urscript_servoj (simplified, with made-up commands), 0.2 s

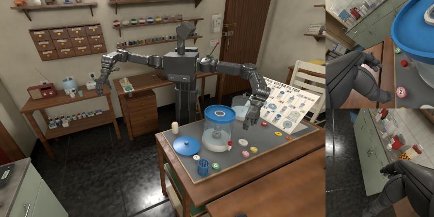R joints 124 57 -117 84 -89 60 -154, 611 -354 1133, 1 0 -100, 100 0 1, 81, tips 13 -10 103, 18 89 104, 3 90 105, -11 90 102, -24 88 86. L joints 72 84 -74 78 105 -53 -26, 508 534 979, 0 -1 -100, -97 26 0, 58, tips 13 -4 105, 20 -75 106, 5 -75 105, -8 -34 55, -18 -33 50. Torso joints 721. Base. Camera 1368 412 1570, -78 -36 -52, -39 92 -7
right: servoj([2.1685, 1.0012, -2.0346, 1.4627, -1.5471, 1.0559, -2.6802])
right: rq_move(0)
right: set_thumb([0.013, -0.010, 0.103])
right: set_index([0.018, 0.089, 0.104])
right: set_middle([0.003, 0.090, 0.105])
right: set_ring([-0.011, 0.090, 0.102])
right: set_little([-0.024, 0.088, 0.086])
left: servoj([1.2548, 1.4709, -1.2983, 1.3697, 1.8322, -0.9258, -0.4609])
left: rq_move(70)
left: set_thumb([0.013, -0.004, 0.105])
left: set_index([0.020, -0.075, 0.106])
left: set_middle([0.005, -0.075, 0.105])
left: set_ring([-0.008, -0.034, 0.055])
left: set_little([-0.018, -0.033, 0.050])
set_torso([0.721])
set_base([0.000, 0.000, 0.0000])

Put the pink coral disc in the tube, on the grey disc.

right: servoj([2.1674, 1.0010, -2.0351, 1.4628, -1.5477, 1.0549, -2.6798])
left: servoj([1.1446, 1.4119, -1.3854, 1.2696, 1.8770, -0.7266, -0.5028])
left: set_ring([-0.009, -0.034, 0.055])
left: set_little([-0.017, -0.033, 0.050])
